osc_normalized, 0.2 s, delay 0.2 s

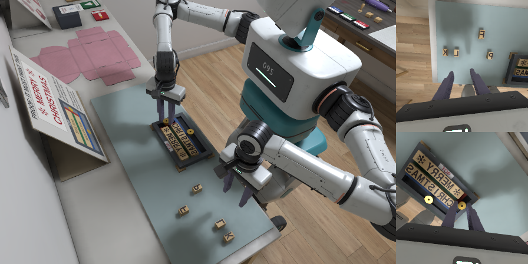R 414 -172 853, 0 0 -100, 62 -79 0, 28. L 375 233 911, 0 0 -100, 27 -96 0, 51. Base. Camera 692 503 1626, -35 -56 -75, -88 47 7

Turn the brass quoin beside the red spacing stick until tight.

[-0.002, 0.002, 0.000, 0.000, 0.000, 0.000, 0.70, 0.000, 0.000, 0.000, 0.000, 0.000, 0.000, 0.21, 0.000, 0.000, 0.000]
